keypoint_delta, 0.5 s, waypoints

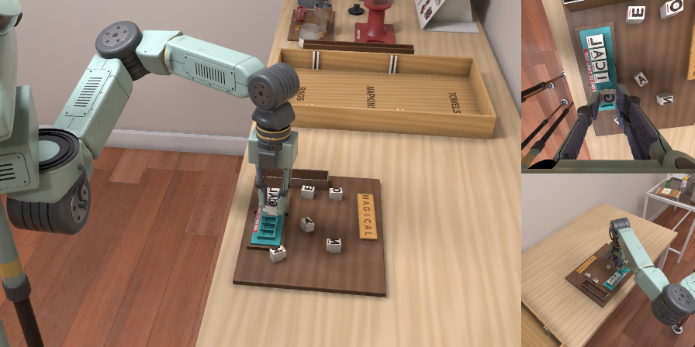R 24 763 1007, 0 100 0, 96 -1 -26, 25. Base. Camera 852, 0 57 82, 100 0 0

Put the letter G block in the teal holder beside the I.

R495506508504500495492500509
